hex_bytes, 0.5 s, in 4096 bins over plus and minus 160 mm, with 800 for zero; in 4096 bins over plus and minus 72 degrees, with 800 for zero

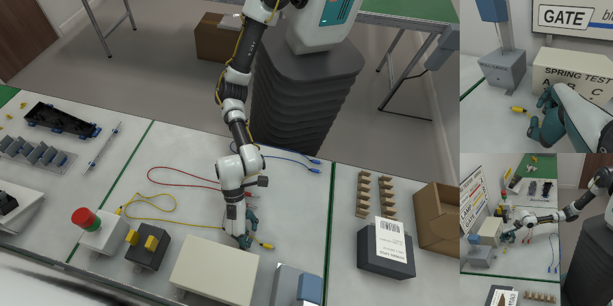R 69 751 204, 50 85 -18, -35 1 -94, 9, tips 18 30 106, 18 64 107, 6 43 74, -10 41 65, -21 39 59. Base. Camera 1587, 0 83 56, 100 0 0

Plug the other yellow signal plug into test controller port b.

8BC8248C081A7CD7BFE74800800800800800800800800800800800800800800800800800800
